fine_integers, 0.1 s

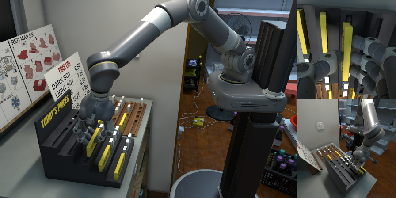R 657 373 1011, 18 -10 -98, 97 -12 19, 10, tips 0 -17 176, 30 16 178, 0 16 178, -30 15 178. Base. Camera 478 1088 1541, -1 -89 -46, -100 -1 4
65719,37250,101118,22098,19417,1036,964,0,-1709,17582,3034,1565,17751,0,1585,17757,-3034,1522,17765,0,0,0

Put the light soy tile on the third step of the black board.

67000,37864,100196,22083,19413,1151,582,0,-1418,17492,3034,1386,17699,0,1519,17686,-3034,1334,17707,-16,0,1
